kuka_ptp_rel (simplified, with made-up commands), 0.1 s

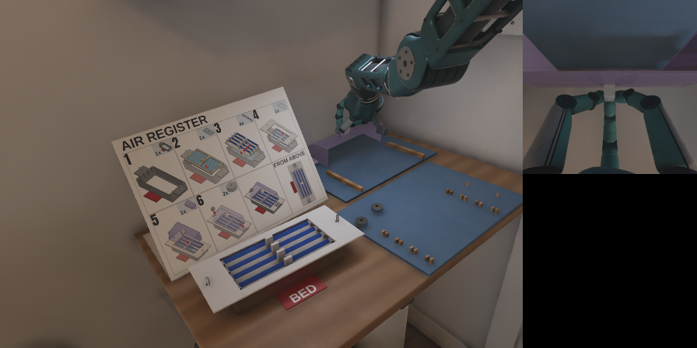R joints 11 36 44 -31 -52 -56, 702 -127 97, 69 13 -71, 18 92 34, 6, tips 0 -15 151, 12 7 151, -5 3 151. Torso joints 803. Base. Camera -157 422 525, 83 -27 -49, -37 -92 -12

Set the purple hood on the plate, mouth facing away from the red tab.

PTP_REL {A1 -0.53, A2 -2.76, A3 8.13, A4 -0.49, A5 -6.48, A6 0.49}
GRIP(0.0)
SET_index({index_x -1.1, index_y -0.6, index_z -1.0})
